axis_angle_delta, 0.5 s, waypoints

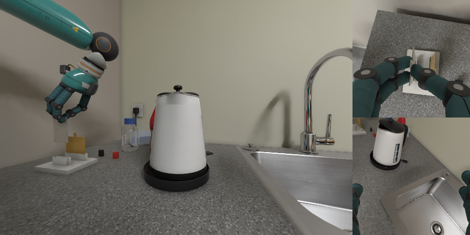R 404 -91 295, 27 87 -42, 93 -12 36, 126, tips 0 -75 146, 12 74 147, -12 74 147. L 172 541 156, -37 40 -84, 79 61 -6, 0, tips 0 6 144, 12 -6 146, -12 -6 146. Base. Head 46 0. Camera 171 65 152, 70 72 0, 72 -70 0

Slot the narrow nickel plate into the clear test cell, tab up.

right position: 0.0 0.0 0.0
left position: 0.8 1.9 4.3; rotation: -0.04 0.12 -0.99 10.9; thumb: 0.0 -2.6 -1.8; index: 0.0 2.2 -1.2; middle: 0.0 2.2 -1.2
base: 0.0 0.0 0.0
